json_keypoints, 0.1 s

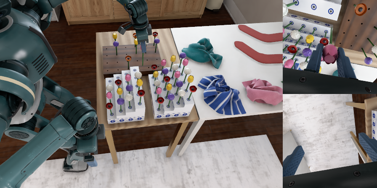R 314 -363 319, 0 0 -100, 0 100 0, 110. L 532 108 274, 14 0 -99, -2 100 -1, 27. Base. Camera 418 -599 945, 9 55 -83, 99 -11 3
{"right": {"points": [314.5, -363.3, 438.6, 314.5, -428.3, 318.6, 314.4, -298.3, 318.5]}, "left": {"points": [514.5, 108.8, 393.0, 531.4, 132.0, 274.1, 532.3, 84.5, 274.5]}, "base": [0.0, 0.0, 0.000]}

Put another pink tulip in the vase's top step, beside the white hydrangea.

{"right": {"points": [314.5, -363.3, 438.5, 314.6, -428.3, 318.5, 314.5, -298.3, 318.5]}, "left": {"points": [489.6, 68.6, 402.7, 506.2, 86.4, 283.7, 506.9, 48.8, 284.2]}, "base": [0.0, 0.2, 0.000]}
